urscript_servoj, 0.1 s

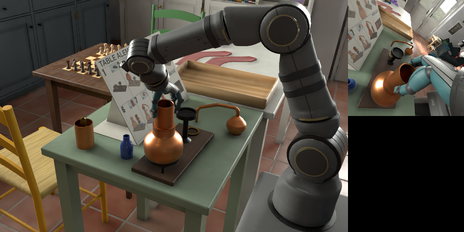R joints 8 18 13 98 -38 81 135, 459 -85 193, 14 -2 -99, -43 -90 -4, 51, tips 11 9 105, 20 72 105, 5 73 105. Torso joints 505. Base. Camera 86 676 645, 36 -80 -48, -90 -43 4
servoj([0.1438, 0.3207, 0.2285, 1.7042, -0.6604, 1.4061, 2.3587])
rq_move(94)
set_thumb([0.011, 0.009, 0.105])
set_index([0.020, 0.072, 0.105])
set_middle([0.005, 0.073, 0.105])
set_torso([0.505])
set_base([0.000, 0.000, 0.0000])

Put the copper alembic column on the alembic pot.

servoj([0.1435, 0.3128, 0.2291, 1.6983, -0.6571, 1.4169, 2.3505])
rq_move(83)
set_thumb([0.011, 0.007, 0.105])
set_index([0.020, 0.075, 0.105])
set_middle([0.005, 0.074, 0.105])
set_base([0.000, 0.000, 0.0002])
